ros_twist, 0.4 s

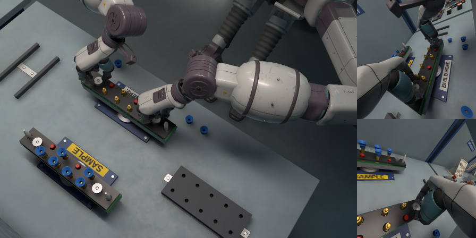R 752 -142 102, 0 -1 -100, 74 -67 0, 9, tips 17 38 152, 24 78 154, 9 55 79. L 740 84 101, 1 0 -100, -74 67 -1, 6, tips 28 -40 153, 24 -78 154, 9 -56 79. Base. Camera 1088 429 1058, -36 -27 -89, -63 78 2

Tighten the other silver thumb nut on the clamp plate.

right_twist: {linear: {x: 0.003, y: 0.002, z: 0.000}, angular: {x: 0.00, y: 0.00, z: 0.00}}
right_gripper: {position: 0.011}
right_thumb: {thumb_x: -0.022, thumb_y: -0.035, thumb_z: 0.007}
right_index: {index_x: -0.003, index_y: 0.027, index_z: 0.006}
right_middle: {middle_x: 0.000, middle_y: 0.000, middle_z: 0.000}
left_twist: {linear: {x: 0.000, y: 0.004, z: 0.000}, angular: {x: -0.01, y: 0.01, z: -0.01}}
left_gripper: {position: 0.009}
left_thumb: {thumb_x: 0.015, thumb_y: 0.030, thumb_z: 0.008}
left_index: {index_x: -0.005, index_y: -0.030, index_z: 0.008}
left_middle: {middle_x: 0.000, middle_y: 0.000, middle_z: 0.000}
cmd_vel: {linear: {x: 0.000, y: 0.000}, angular: {z: 0.000}}
